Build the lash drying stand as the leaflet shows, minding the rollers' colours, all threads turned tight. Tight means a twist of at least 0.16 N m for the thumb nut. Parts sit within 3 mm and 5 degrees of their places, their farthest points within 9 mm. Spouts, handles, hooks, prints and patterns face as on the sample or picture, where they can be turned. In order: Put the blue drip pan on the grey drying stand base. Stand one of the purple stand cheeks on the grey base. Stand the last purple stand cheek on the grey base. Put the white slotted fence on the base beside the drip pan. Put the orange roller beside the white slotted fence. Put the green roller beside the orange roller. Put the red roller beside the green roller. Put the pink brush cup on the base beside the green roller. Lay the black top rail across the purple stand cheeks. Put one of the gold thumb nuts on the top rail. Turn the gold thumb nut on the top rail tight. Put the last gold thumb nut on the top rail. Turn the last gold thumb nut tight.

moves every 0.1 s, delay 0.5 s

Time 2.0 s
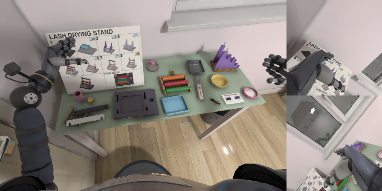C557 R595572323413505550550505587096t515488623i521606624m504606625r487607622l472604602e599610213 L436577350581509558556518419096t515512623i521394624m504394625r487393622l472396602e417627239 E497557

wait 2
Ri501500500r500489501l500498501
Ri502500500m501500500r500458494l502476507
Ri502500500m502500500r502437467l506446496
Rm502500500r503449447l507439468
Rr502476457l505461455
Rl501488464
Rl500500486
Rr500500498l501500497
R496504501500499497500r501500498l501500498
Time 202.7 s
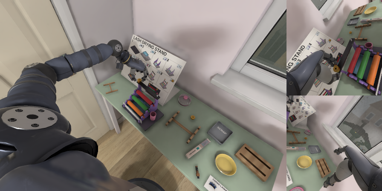C551 R610617255508594533521466592096t515488623i524605625m507607626r490540566l479539560e585582139 L490632386500600501402501481028t514475624i524432625m506431625r490459559l478460554e408575331 E533551

L501500501500456500500l501500501
L500500501500451500500r500501501
L500500501499449500500
L501500501499450500500l500501501
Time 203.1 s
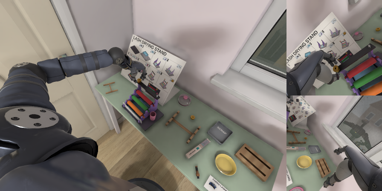C551 R610617255508594533521466592096t515488623i524605625m507607626r490540566l479539560e585582139 L490632385501600500427500432029t515475624i524431625m506431625r490459564l478460557e404574328 E533551

L501502500499453501500
L500504499499459501500
L500503499499475501500e525508505
L500501500
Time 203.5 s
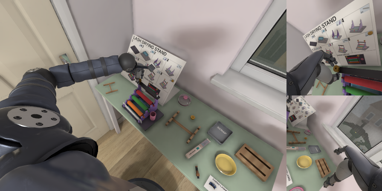C551 R610617255508594533521466592096t515488623i524605625m507607626r490540566l479539560e585582139 L490632386502600501484501401029t515475624i524431625m507431625r490459566l479460559e410581330 E533551

hold
hold
Lt500496500i500504500m500504500
L501500500500501500500t500492500i500508500m500508500
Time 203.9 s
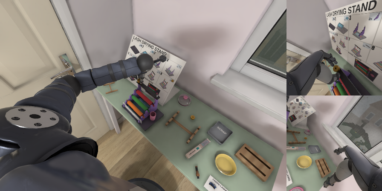C551 R610617255508594533521466592096t515488623i524605625m507607626r490540566l479539560e584582139 L490632386502600501551500414029t515475624i524431625m507431625r490460566l479461560e427591333 E533551

L500500500500503500500t500496499i499502499m500502499r500500499l500500499
L499500500500506500500t500501500i500502500m500503500r500499500l500499500
L500500500500518500500t500497499m499502499
L500500499500531500500t501492499i500505500m499505499r500500498l501500499
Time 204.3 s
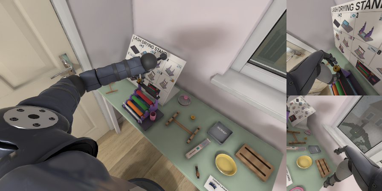C551 R610617255508594533521466592096t515488623i524605625m507607626r490540566l479539560e585582139 L490632386501600501557500418029t515475624i524431625m507431625r490460566l479461560e430591334 E533551

L499500499501541500500t501487497i499506498m500505498r500500497l501500497
L499500500501546500500t501489497
L499500500500548500500t500489497i499506498m500505498r500500497l501500497e463474492
L499500500500548500500r500500497
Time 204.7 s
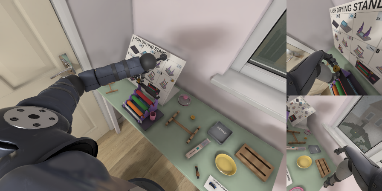C551 R610617255508594533521466592096t515488623i524605625m507607626r490540566l479539560e584582139 L490632386501600501553500415022t515472624i524435625m507435625r490460566l478461559e428590333 E533551

L500499500501545499500l500500498
L500499500501541499500t499490497r500500497l500500498e486479498
L499499501500538499500
L499499501500536499500r500499497l500499498
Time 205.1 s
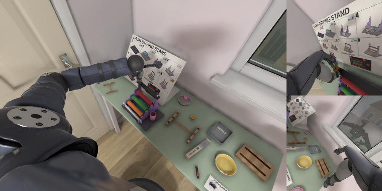C551 R610617255508594533521466592096t515488623i524605625m507607626r490540566l479539560e585582139 L491633386501600501499501400017t516469624i524437625m506437625r490460563l479461557e414584330 E533551

L500500501501536499500
L500500501501537500500
L500499500501538500500r499499498l500499498
L500499500501541500500
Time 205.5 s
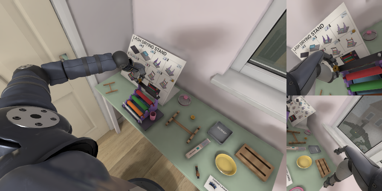C551 R610617255508594533521466592096t515488623i524605625m507607626r490540566l479539560e585582139 L491633385500600501436501423017t516469624i524437625m506437625r490460560l479461555e404574328 E533551

L500500500501545500500
L500500500501547500500t499490498r500498499
L501500500501545501500
L501499500500536501500
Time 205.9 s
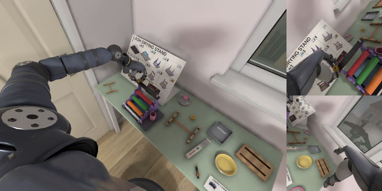C551 R610617255508594533521466592096t515488623i524605625m507607626r490540566l479539560e584582139 L490633386501600500405501468017t515469624i524437625m506437625r490459558l479460553e406573330 E533551

L500499500500519501500
hold
L499499499
L499499499500500500500
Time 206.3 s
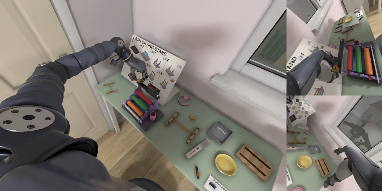C551 R610617255508594533521466592096t515488623i524605625m507607626r490540566l479539560e585582139 L490633386502600501406501533017t515469624i524437625m506437625r490458556l478459551e419578336 E533551

hold
hold
L500500500500498500500t500494498i499503499m500503499
L500500500500494500500t500499500i500501500m500501500
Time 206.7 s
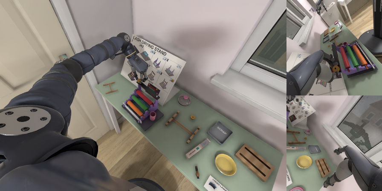C551 R610617255508594533521466592096t515488623i524605625m507607626r490540566l479539560e584582139 L490633386501600500421501562017t515469624i524437625m506437625r490457556l478459551e429578340 E533551

L500499500500484500500t500501500i500499500m500499500
L499498500500472500500t500502500i500497500m500497500e469497490
L499498499500461499500t500503500i500496500m500496500
L499498499500455499500t501503500i500496500m500496500
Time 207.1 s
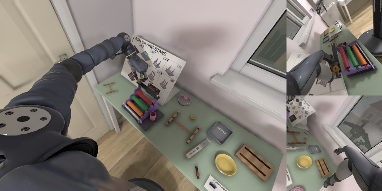C551 R610617255508594533521466592096t515488623i524605625m507607626r490540566l479539560e584582139 L490633386501600500421501562017t515469624i524437625m506437625r490457556l478459551e429578340 E533551

L499498499499456499500t501503500i500498500m500498500r500501501l500501501
L500499499499458499500i500499500r500501502l501502503
L501500499500461499500r500502506l500502505
L501500500500463499500r500501504
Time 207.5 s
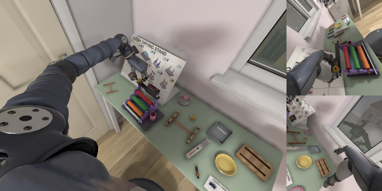C551 R610617255508594533521466592096t515488623i524605625m507607626r490540566l479539560e584582139 L490632386501600501409500541021t514472625i524435625m506435625r490457556l478459551e422577337 E533551

L500500499499464500500i500499500r500501507l500500502
L500500499499463500500r500501505l500499503
L500500500499461499500
L501500501500459499500r500500502l501500502
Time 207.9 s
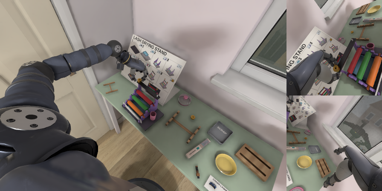C551 R610616255508594533521466592096t515488623i524605625m507607626r490540566l479539560e585582139 L490631386501600500403501477028t515475625i524432625m506432625r490458557l478460552e407574331 E533551

L501500502500455500500l501500501
L501500501499452500500
L501499501499450500500l500500501
L500501501499451500500
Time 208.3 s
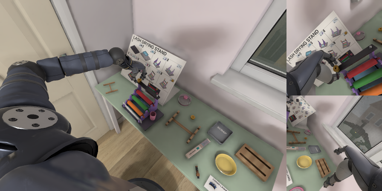C551 R610617255508594533521466592096t515488623i524605625m507607626r490540566l479539560e585582139 L490631385501600500430501429028t515475625i524431625m506432625r490459564l478461556e404572329 E533551

L500503500499454501500l500501501
L500504499499462501500
L501502499499479501500
hold
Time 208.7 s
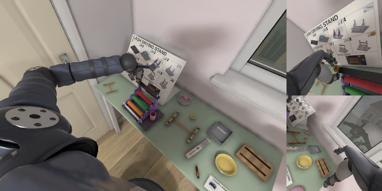C551 R610616255508594533521466592096t515488623i524605625m507607626r490540566l479539560e585582139 L490631386502600500489501401028t515475625i524431625m506432625r490460566l479460558e411580331 E533551

hold
L499501500500500500500
hold
hold
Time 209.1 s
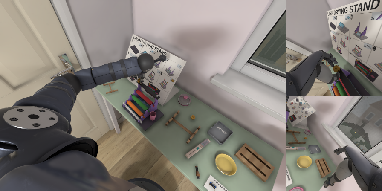C551 R610617255508594533521466592096t515488623i524605625m507607626r490540566l479539560e584582139 L490632386502600501553500415028t515475625i524431625m506432625r490460566l479461560e427589334 E533551

L500500500500501500500t500494500i500505500m500505500
Li500511500
L500500500500503500500i500507500m500505500e497496501
L500500500500506500500t500500499i499500500m500505500e494494501
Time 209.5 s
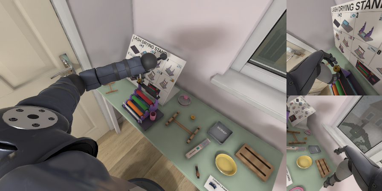C551 R610616255508594533521466592096t515488623i524605625m507607626r490540566l479539560e585582139 L491632386501600501558500418028t515475625i524431625m506432625r490460566l479461560e430590334 E533551

L500500500500518500500m500505500
L500500499500531500500t500494499i499505499m500501499
L499500499501541500500t501488498i499508499m500502498r500500497l501500498
L499499500501547500500t500490498i500506499m500500499
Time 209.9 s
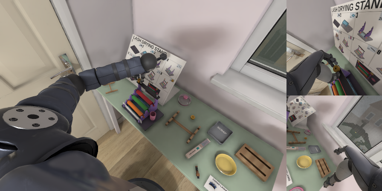C551 R610617255508594533521466592096t515488623i524605625m507607626r490540566l479539560e584582139 L490632386501600501557500418021t515471625i524435626m506435625r490460566l479461560e429590334 E533551

L499499500500549500500t500491498m500502499r500500497l501500497
L499500500500548500500t500491498i499507498m500503499r500500497l501500497
L500500500501544499500t500490497i498508497m500504498r500500497e478477495
L500500500501540499500t501489497i498509497m500505498r500500497l500500498
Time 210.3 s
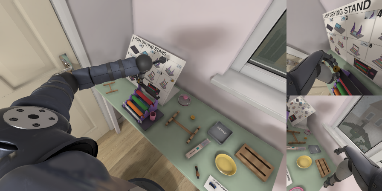C551 R610617255508594533521466592096t515488623i524605625m507607626r490540566l479539560e584582139 L490633386501600500533500406019t515472624i524436626m506439626r490460566l479461560e422587333 E533551

L499499500500537500500r500500497l500500498
L499499501500536500500l500500498
L499500501501535499500r500499497l500499498
L500500501501536499500
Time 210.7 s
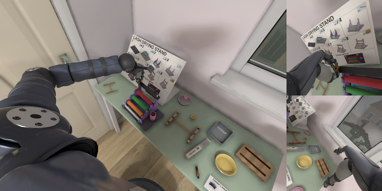C551 R610617255508594533521466592096t515488623i524605625m507607626r490540566l479539560e585582139 L490633386500600500462500407017t515470624i525437626m506438625r490460563l479461556e407578329 E533551

L500500500500538500500
L500500500500540501500r499499499l500499499
L500500500501544501500e530506515
L500500500501547500500
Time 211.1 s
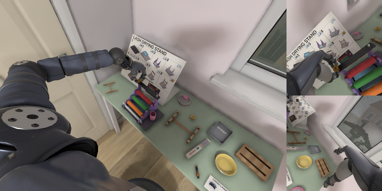C551 R610616255508594533521466592096t515488623i524605625m507607626r490540566l479539560e584582139 L490632386500600500418501443017t515470624i524437626m506438625r491460559l479461554e404572329 E533551

L500500500501546500500r500499499l500499499
L500500500501539500500
L500499499500523500500
hold
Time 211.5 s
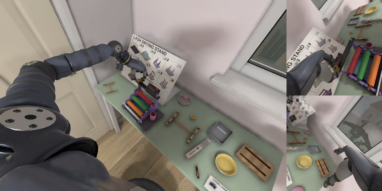C551 R610616255508594533521466592096t515488623i524605625m507607626r490540566l479539560e585582139 L490632386501600500400501496017t515470624i524437626m506438625r490459557l479460552e411575333 E533551

hold
hold
hold
Lm500504498r500499500
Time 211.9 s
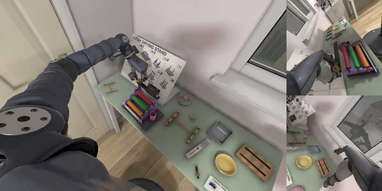C551 R610617255508594533521466592096t515488623i524605625m507607626r490540566l479539560e584582139 L490633386502600501419501558017t515470624i524437626m506438625r490458556l478459551e427577339 E533551

L500500500500498501500t500495499i499504499m500502499
L499500500500494500500t500501500i500499500m500499500r500501500
L499499500500484500500t500502500i500498500m500498500r500501500
L499498500500472500500t501503500i500497500m500497500
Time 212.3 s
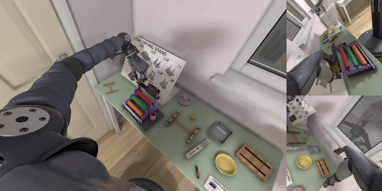C551 R610617255508594533521466592096t515488623i524605625m507607626r490540566l479539560e585582139 L490632386502600500423501564017t515470624i524437626m506438625r490458556l478458551e430577340 E533551

L499498499500461500500t501503500i500496500m500497500e460495485
L499498499500454499500t500504500i500495500m500496500r500501502l500501502
L500498499499454499500t500502500i500497500r500501504l500501503
L500498499499458499500l501502506
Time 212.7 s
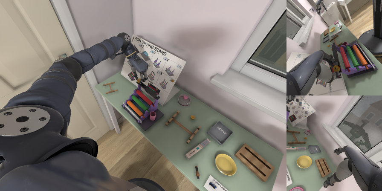C551 R610617255508594533521466592096t515488623i524605625m507607626r490540566l479539560e584582139 L490633386501600500420501560019t515471625i524437626m506437625r490457556l478458551e428577340 E533551

L501500499500461499500r500501506l500500504
L501501499500463499500l500500502
L500500499499464499500r500500504l500500502
L500500500499464500500r500500502
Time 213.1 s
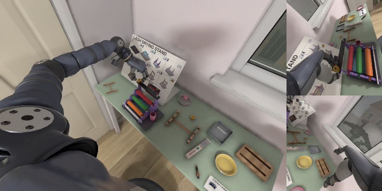C551 R610617255508594533521466592096t515488623i524605625m507607626r490540566l479539560e585582139 L490632386500600501400500510027t515474625i524432626m506433625r490458556l478459551e413575334 E533551

L501500500499462500500r500500502
L501500501500460499500l501500501
L500500501500456500500l501500501
L501500501499451500500
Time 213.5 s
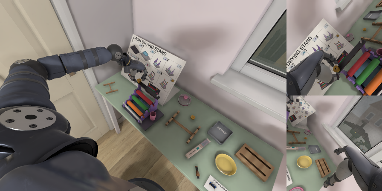C551 R610617255508594533521466592096t515488623i524605625m507607626r490540566l479539560e585582139 L490632386501600501412501452029t515475624i524431626m506432625r490460563l478460556e404571330 E533551

L501499501500448500500l500501501
L500500501500448500500
L500502500499452500500
L500504500498458501500
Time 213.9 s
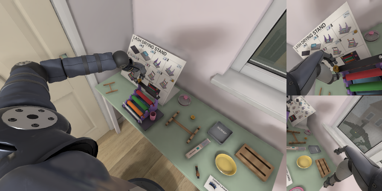C551 R610617255508594533521466592096t515488623i524605625m507607626r490540566l479539560e585582139 L490632385501600500452501412029t515475624i524431626m506432625r490460566l478460558e405573329 E533551

L500503500499474501500
hold
L499500499499498501500
L500500499
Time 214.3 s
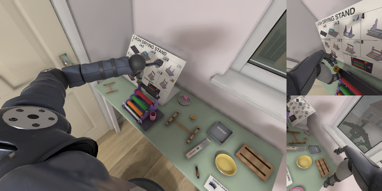C551 R610617255508594533521466592096t515488623i524605625m507607626r490540566l479539560e585582139 L490631386502600501526501403029t515475624i524431626m506432625r490460566l479461559e419584333 E533551

L501500500500500500500
Lt500496500i500505500m500503500e498496501
L500500500500501500500t500489500i500507500m500510500
L499500500t500495500i500507499m500507500
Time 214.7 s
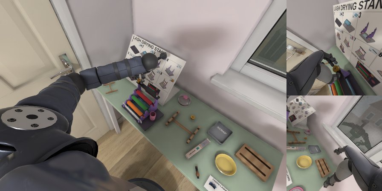C551 R610617255508594533521466592096t515488623i524605625m507607626r490540566l479539560e584582139 L490633386502600501562500421029t515475624i524431626m506432625r490460566l479461559e430589335 E533551

L499501500500503500500i500507500m500502500
L500501500500506500500t500495498i499503499m500501499
L500500499500517500500t500490497i499503499m500502498r500500498l500499498
L499500499500530500500r500500497l501500497
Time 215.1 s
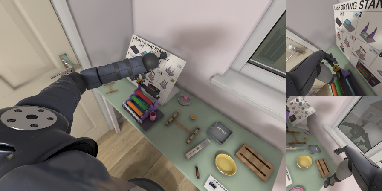C551 R610617255508594533521466592096t515488623i524605625m507607626r490540566l479539560e584582139 L491633386501600501562500422028t515475625i524432626m506432625r490460566l479461559e431589335 E533551

L499500500500540500500t500492498i499504499l501499497
L499500500501547500500t500492498m500504499r500500497l501499497
L499500500501550500500t500491497i499506498r500500497
L499500500501550500500t500490497m500505498r500500497l500500498e467474491
